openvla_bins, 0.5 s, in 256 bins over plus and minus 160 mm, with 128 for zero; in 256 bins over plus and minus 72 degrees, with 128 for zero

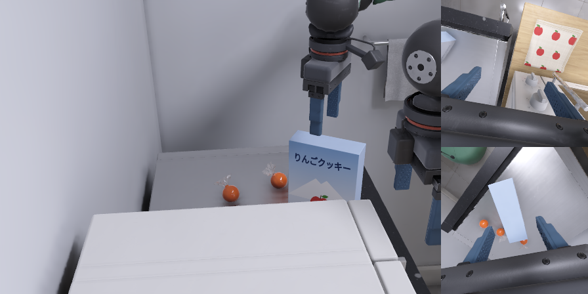R 190 -51 933, 4 87 49, -52 44 -74, 72. L 263 79 683, 5 87 50, 3 50 -87, 110. Camera 678, -5 -87 -50

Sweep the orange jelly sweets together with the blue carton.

130 128 128 128 127 127 168 128 128 128 128 128 128 255
